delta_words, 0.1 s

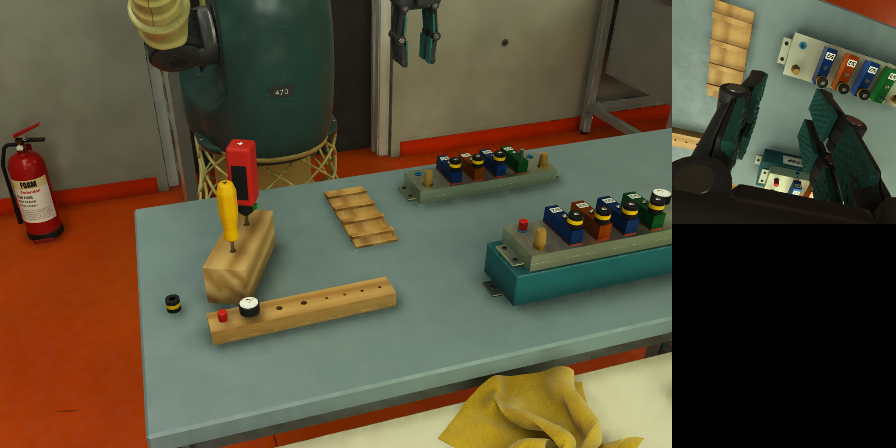R 136 372 1214, 1 100 -1, 96 -1 27, 40. Base. Camera 677, -1 52 85, 100 2 0

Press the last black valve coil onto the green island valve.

R left 47 up 27 near 18 tipleft 1 B500500500
